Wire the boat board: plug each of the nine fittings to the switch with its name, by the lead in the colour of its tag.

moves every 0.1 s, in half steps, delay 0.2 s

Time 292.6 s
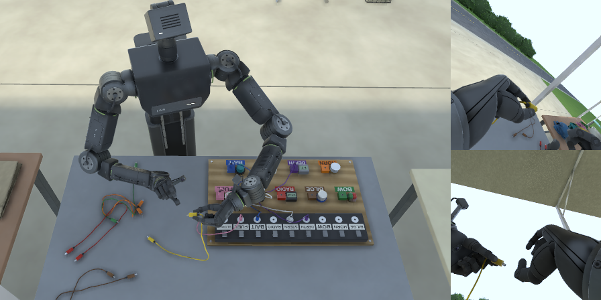C552 R465772409554491416484401500012t515522590i514557592m505537562r492534556l482533550e377809474 L480772395401515506506498600002t512471605i513452605m506462553r491465547l482465543e549773486

R579572590538408533500e482502519
R568598586556414543500e479500520
R549624576575428552500e477498520
R525644558590450560500e477498522
R496654538601476564500e475496521
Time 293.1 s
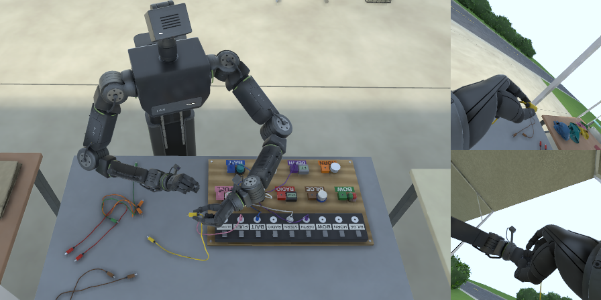C552 R482784427591517462508403476012t515522590i514557592m505537562r492534556l482533550e374810479 L480771395401515506506498600002t512471605i513452605m506462553r491465547l482465543e549773486

R464658515607504563500e475496521
R436652493606534561500e477496522
R409638475599560554500e479498522
R389620462589582545500e481498523
R373596453575600534500e483498521
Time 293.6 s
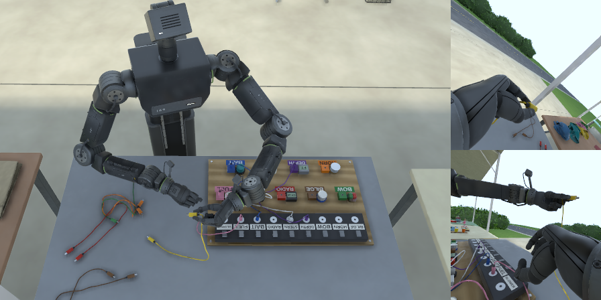C552 R478816433576565500543450425012t515522590i514557592m505537562r492534556l482533550e369809484 L480772395401515506506498600002t512471605i513452605m506462553r491465547l482465543e549773486

R365572451558608524500e486498519
R365548453541610517500e488498518
R371530461527604510500e491498514
R384516469515594505500e493500513
R403506477508580502500e496500509
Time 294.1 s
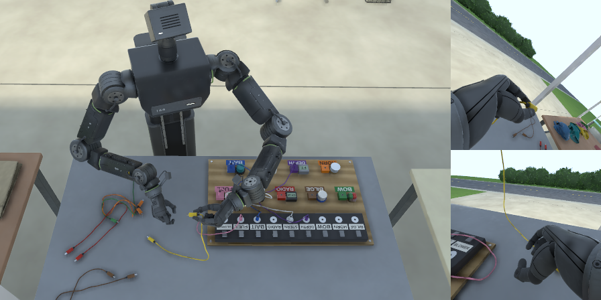C552 R453833423558581490488496401012t515522590i514557592m505537562r492534556l482533550e365808488 L480771395401515506506498600002t512471605i513452605m506462553r491465547l482465543e549773486

R426500484502562500500e499502506
R451498492500542500500e501502504
R474498499
hold
hold
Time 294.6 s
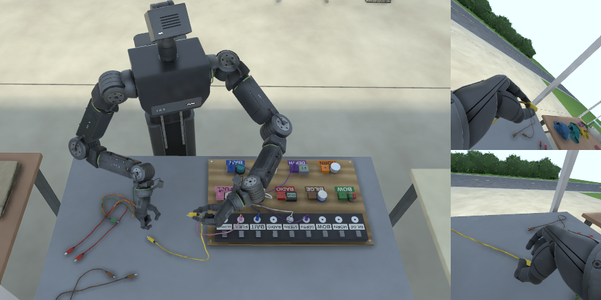C552 R436835418548582468445500417012t515522590i514557592m505537562r492534556l482533550e363808490 L479772395401515506506498600002t512471605i513452605m506462553r491465547l482465543e549773486

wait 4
R502498502
hold
hold
R496512491
R490526481500498500500
R483548472
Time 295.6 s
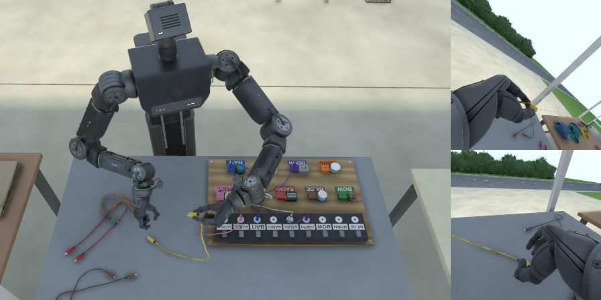C552 R436834418547582467443500418012t515522590i514557592m505537562r492534556l482533550e364808491 L479772395401515506506498600002t512471605i513452605m506462553r491465547l482465543e549773486

R481562472498498500500
R483572476
R487572483e506504501
R492564488
R495552493
